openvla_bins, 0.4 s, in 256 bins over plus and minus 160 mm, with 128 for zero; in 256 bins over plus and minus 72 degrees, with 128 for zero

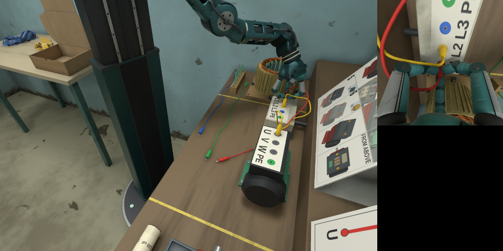R 394 -114 866, 10 75 65, -64 -45 62, 8, tips 0 -11 136, 11 7 136, -10 6 136. Base. Camera 1355, -5 -76 -65

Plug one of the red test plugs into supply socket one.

125 131 130 128 128 128 0 128 131 125 124 126 124 132 126 124 128 128 128
